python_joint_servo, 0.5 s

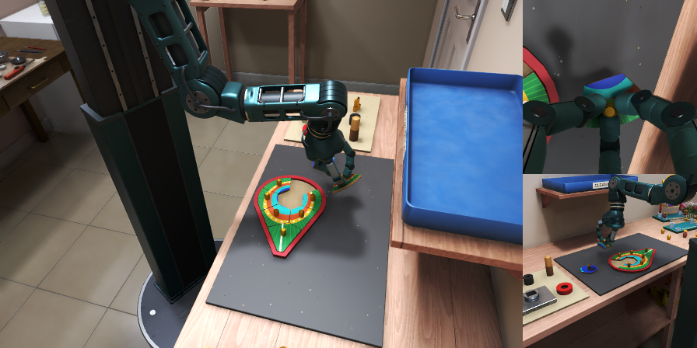R joints -37 9 86 19 -107 24, 368 264 91, 31 29 -91, 92 15 37, 9, tips 0 -13 151, 12 7 151, -10 6 152. Torso joints 836. Base. Camera 763 -339 723, -57 49 -66, 69 72 -6
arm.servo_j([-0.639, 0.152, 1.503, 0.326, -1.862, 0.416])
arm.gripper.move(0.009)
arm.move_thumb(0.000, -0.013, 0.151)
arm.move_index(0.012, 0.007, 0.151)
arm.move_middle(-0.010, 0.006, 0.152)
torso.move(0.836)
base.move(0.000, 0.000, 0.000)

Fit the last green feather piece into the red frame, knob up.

arm.servo_j([-0.801, 0.074, 1.619, -0.061, -1.932, -0.046])
arm.gripper.move(0.000)
arm.move_thumb(0.000, -0.002, 0.146)
arm.move_index(-0.004, -0.002, 0.142)
arm.move_middle(0.005, -0.002, 0.143)
